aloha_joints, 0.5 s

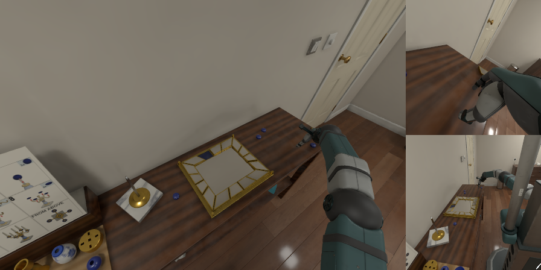R joints -31 71 36 33 28, 745 447 864, -5 30 -95, 99 16 0, 39, tips 15 10 124, 15 84 125, 6 43 74. Torso joints 561. Base. Head 57 46. Camera -16 241 1514, 38 59 -72, 84 -54 0
[-0.543, 1.231, 0.625, 0.581, 0.491, 0.40, 0.015, 0.010, 0.124, 0.015, 0.084, 0.125, 0.006, 0.043, 0.074, 0.561, 0.000, 0.000, 0.000, 1.000, 0.798]

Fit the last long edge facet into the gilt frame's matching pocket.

[-0.543, 1.234, 0.620, 0.582, 0.490, 0.40, 0.015, 0.010, 0.124, 0.015, 0.084, 0.125, 0.006, 0.043, 0.074, 0.561, 0.055, 0.000, 0.002, 0.999, 0.798]
